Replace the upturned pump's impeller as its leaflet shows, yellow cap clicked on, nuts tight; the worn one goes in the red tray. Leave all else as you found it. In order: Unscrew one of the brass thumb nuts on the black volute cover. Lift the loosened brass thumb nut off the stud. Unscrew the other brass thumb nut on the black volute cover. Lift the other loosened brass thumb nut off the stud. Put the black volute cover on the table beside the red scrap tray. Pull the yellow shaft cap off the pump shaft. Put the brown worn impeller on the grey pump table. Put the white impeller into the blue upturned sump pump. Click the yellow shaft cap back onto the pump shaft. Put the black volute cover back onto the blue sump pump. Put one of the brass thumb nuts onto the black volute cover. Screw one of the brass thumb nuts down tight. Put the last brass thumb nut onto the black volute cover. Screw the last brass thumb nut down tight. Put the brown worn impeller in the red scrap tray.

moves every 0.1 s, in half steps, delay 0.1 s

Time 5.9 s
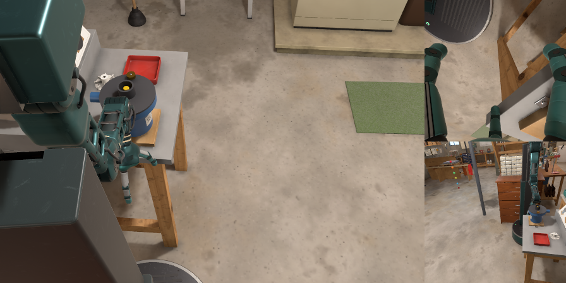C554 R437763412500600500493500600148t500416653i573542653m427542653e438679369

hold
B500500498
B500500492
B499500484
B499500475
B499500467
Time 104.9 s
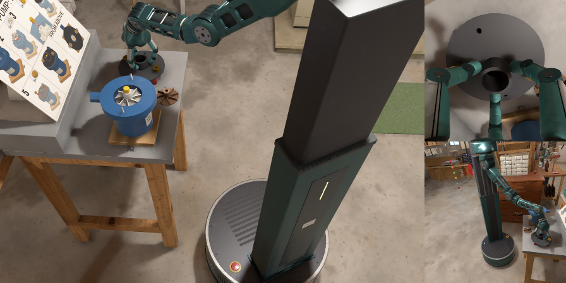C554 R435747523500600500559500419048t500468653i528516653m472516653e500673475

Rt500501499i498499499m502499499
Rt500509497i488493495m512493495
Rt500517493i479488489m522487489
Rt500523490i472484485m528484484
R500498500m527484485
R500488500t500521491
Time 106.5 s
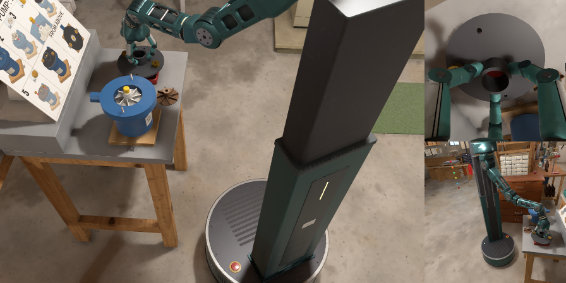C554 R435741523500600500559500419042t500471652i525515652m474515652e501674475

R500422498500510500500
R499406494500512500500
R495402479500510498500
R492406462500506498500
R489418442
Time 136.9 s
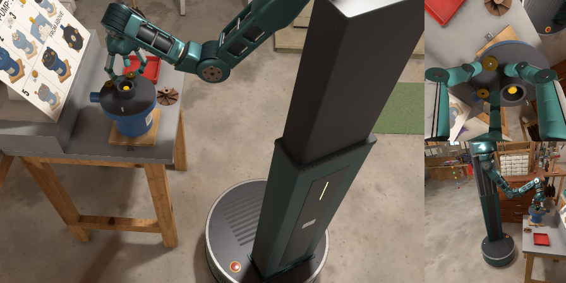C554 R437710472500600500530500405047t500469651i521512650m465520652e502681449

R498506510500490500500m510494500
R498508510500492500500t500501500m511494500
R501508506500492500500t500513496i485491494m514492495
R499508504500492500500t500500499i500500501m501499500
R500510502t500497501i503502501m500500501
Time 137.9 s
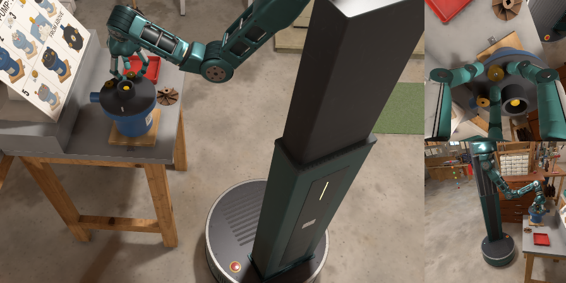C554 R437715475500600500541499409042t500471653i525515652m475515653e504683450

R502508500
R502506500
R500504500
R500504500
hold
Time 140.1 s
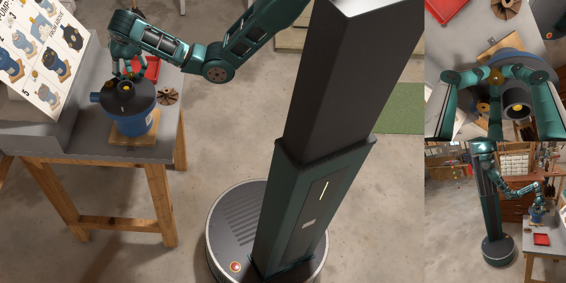C554 R437717475500600499533499406021t500482652i516509652m484509652e504683450

R500498500500572500500t500528483i468481475m534480474
R500498500500564498500t500531480i464479470m537478469
R500498500500548498500t500534477i461478466m540477464
R500498500500528500500t500535476i460477464m541476462
hold
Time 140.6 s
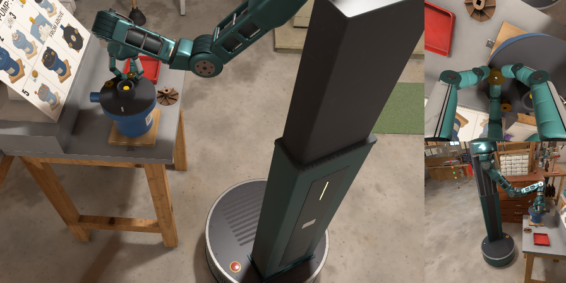C554 R437718475500600500477500403020t500483652i516510652m484509652e496677450

hold
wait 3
R498496498
hold
hold
Rt500519490i477487485m524486485
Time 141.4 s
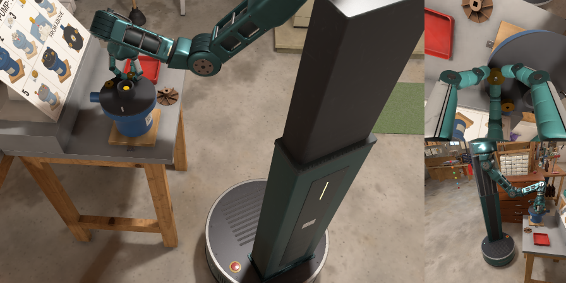C554 R437718475500600500473499404020t500483652i516510652m484509652e496677450

Rt500499500i499500500m501500500
Ri501500500m499500500
Rt500499500i501500500m499501500
Rt500499499i501500499m499501499
Rt500499499i501501499m498501499
R502500500t500492500i507504500m493504500
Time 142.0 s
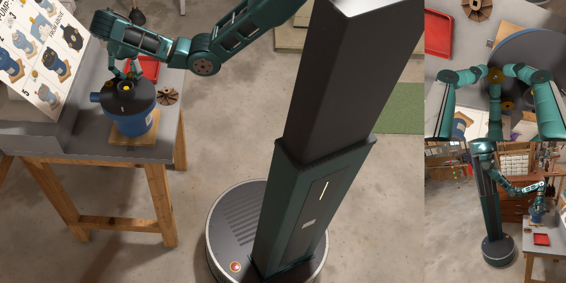C554 R437717475499600500473499404027t500479652i519511652m482510652e496677450

Rt500491500i508504500
Rt500494500i505503500
Ri501501500
R500500500500492500500m499501500
R500500500500478500500
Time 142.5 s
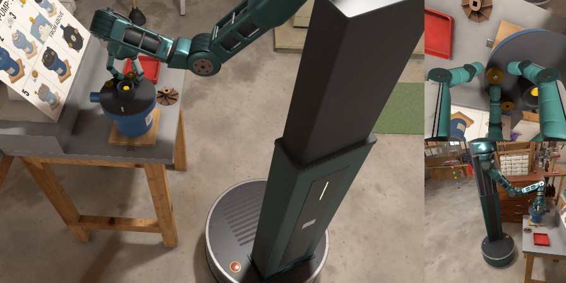C554 R437717475500600500473499404042t500471652i526515652m475514653e496677450

R500500500500458500500
R500500500500440500500
R502500500502428500500
R502500500502424500500
R500500500500442502500
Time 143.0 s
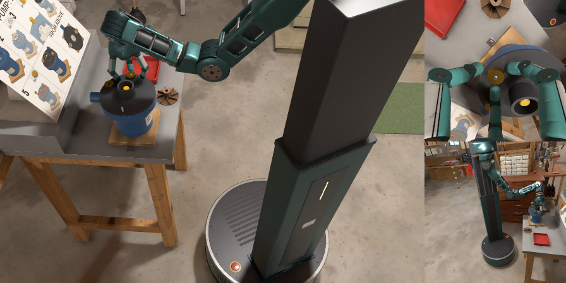C554 R437717475500600500522500403042t500471652i525515652m475515653e501681450

R500498502500472502500
R500500500
R500500500500500500500
Rt500504500i496498500m504497500
hold
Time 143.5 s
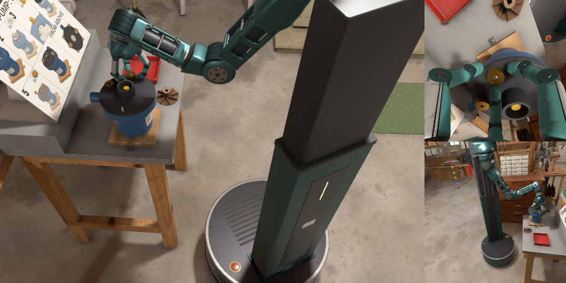C554 R437717475500600500541500409042t500471652i525515652m475514652e505684450

Rt500504500i496498500m504497500
Rt500504500i496498500m505497500
Rt500504500i496498500
Rt500504500i496498500m505497500
Rt500504500i496498500m505497500
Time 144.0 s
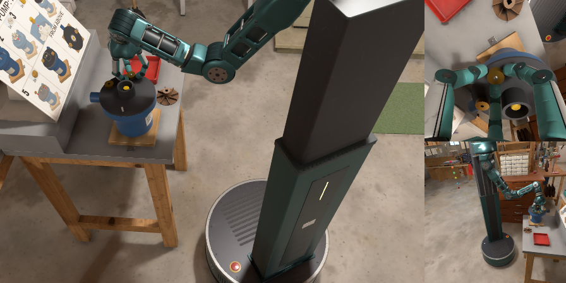C554 R437717475500600500541500409028t500478652i519511652m482511653e505684450

R500500500t500504500i500500501m500500499
Rt500499500i499499500m502499499
Rt500513494i482489490m519489489
Rt500526485i466481475m535480475
Rt500534477i459476462m542476461
R500500500500514500500t500530481i462478468m539478467
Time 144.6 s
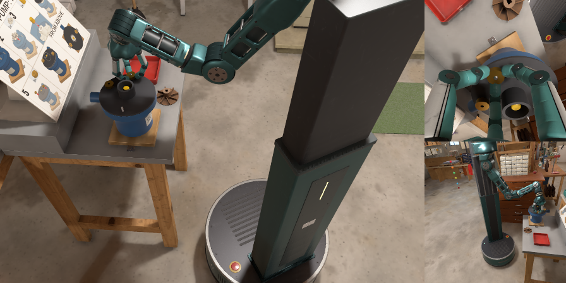C554 R437717475500600500541500409021t500482651i517510652m484509652e505684450

R500498500500542500500t500532478i460477463m541476462
R500498500500562500500t500530480i462478467m539478465
R500498500500572500500t500531480i461478466m540477465
R500498500500570500500t500532478i460477463m541477462
R500498500500558498500
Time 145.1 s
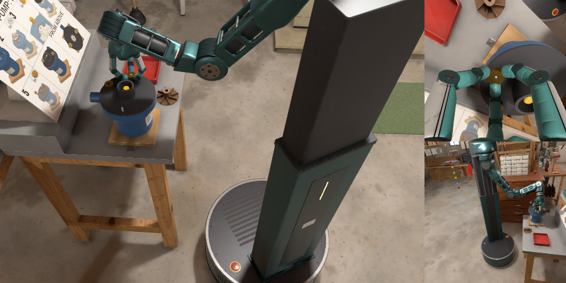C554 R437717475499600500496500400020t500482651i517510652m485509652e500680450

R500498500500540498500
R500498500500520500500
hold
hold
Rt500525485i467481475m533481474
Rt500509496i487493494m513493494
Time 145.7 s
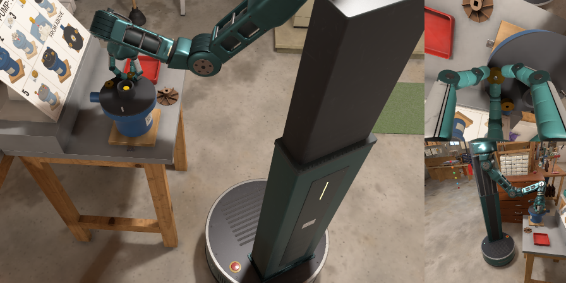C554 R437717475500600500474500403020t500482651i517510652m484509652e496677450

Rt500499500i500500501m500500501
Rt500499500i501500500m499500500
Rt500499499i501501499m499501499
Rt500499499i501501499m499501499
Rt500495500i504502499m494503499
Rt500490501i507504500m491505500
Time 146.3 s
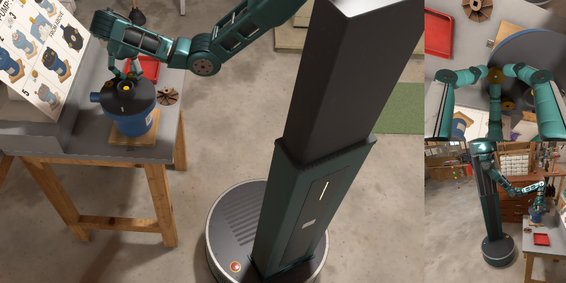C554 R437717475500600500473500404027t500479651i520511652m482510652e496677450

Rt500492501
Rt500496501
R500498500500498500500m499501500
R500488500500484500500
R500478500500470500500
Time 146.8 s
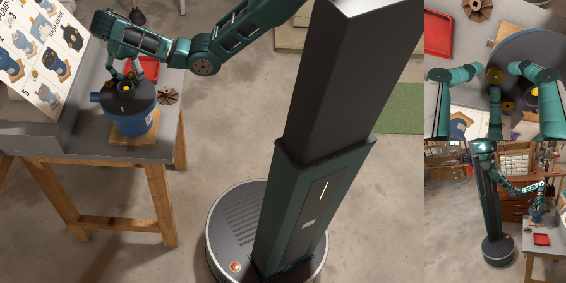C554 R437717475500600500473500404044t500470652i526515652m474515652e495677450

R498474498500464500500
R495474495500462500500
R487480492500462500500
R481488489500462500500
R478492486500462500500
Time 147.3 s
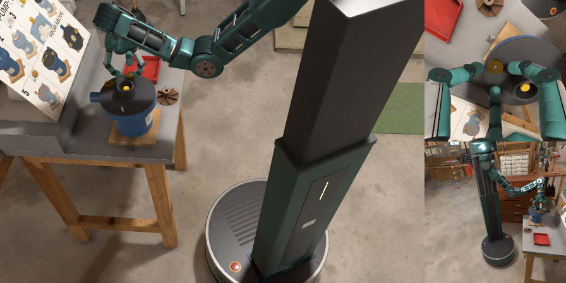C554 R435711474500600500505500400044t500470652i526515652m474515652e497678450

R476494486500462500500
R476494484500462502500
R476496484500462502500
R478496484500462500500
R478496484500464500500
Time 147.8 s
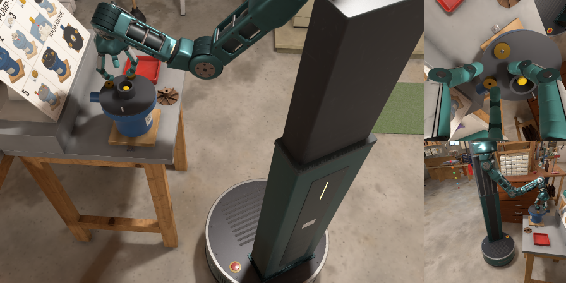C554 R429709470500600500539500408044t500470652i526515652m474515652e497678449

R477496482500464502500
R477498482500462502500
R478498482500462500500
R480498485500468500500
R487498492500480502500
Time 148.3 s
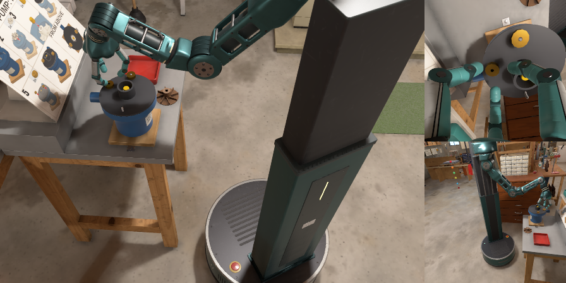C554 R423709465500600500568500427044t500470652i526515652m474515652e495677448

R496498497
hold
hold
hold
hold
